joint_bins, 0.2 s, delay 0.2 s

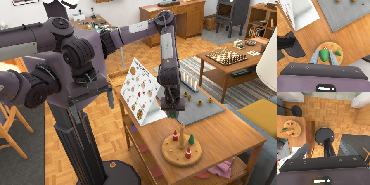R joints 164 47 -116 138 -75 54 -153, 292 -165 1242, 0 0 -100, -50 -87 0, 110. L joints 108 28 -126 105 -75 8 90, 432 201 970, -8 25 -96, 95 31 0, 31. Torso joints 814. Base. Camera 690 -515 1651, -43 70 -57, 88 47 -9

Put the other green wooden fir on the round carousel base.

128 128 128 128 128 128 128 255 119 99 129 106 132 131 123 1 128 128 128 128
